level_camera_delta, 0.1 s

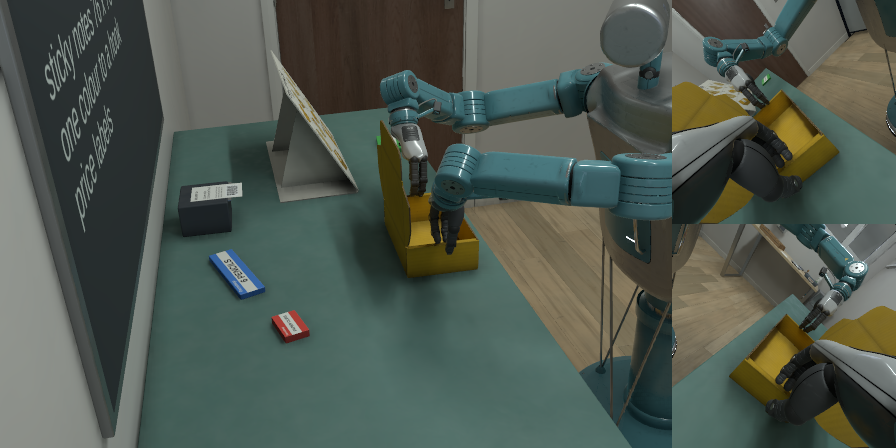R 131 686 1490, -1 100 -3, 9 -3 -100, 24, tips 15 27 125, 21 66 125, 4 66 123. L 163 685 1238, -2 100 3, 17 3 -99, 24, tips 15 -27 124, 21 -66 125, 4 -65 123. Base. Camera 1582, -3 46 89, 100 6 0

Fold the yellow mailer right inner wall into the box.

R499519504504500498503t500501500i500502501m500503505 L500519495497500497503t500500500i500499501m500495505
